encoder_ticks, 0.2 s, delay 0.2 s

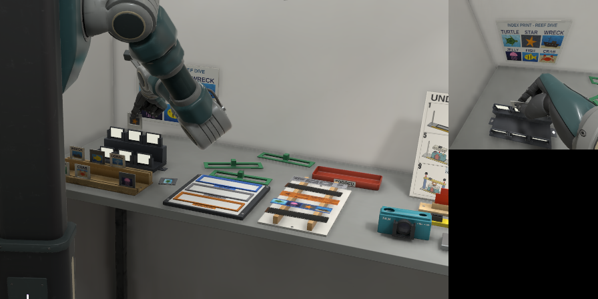R joints 28 27 -32 91 20 -56 76, 654 -107 146, 27 54 -80, 86 -50 -5, 0, tips 15 38 124, 17 50 125, 6 45 63, -10 43 56, -22 41 51. Torso joints 814. Base. Camera -1188 -323 651, 95 -2 -31, -1 -100 4
2367,2357,1685,3081,2273,1411,2918,0,15,38,124,17,50,125,6,45,63,-10,43,56,-22,41,51,814,0,0,2048

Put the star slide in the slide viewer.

2364,2352,1684,3065,2278,1422,2915,0,18,52,119,18,45,122,6,45,63,-10,43,56,-21,41,51,815,0,0,2048
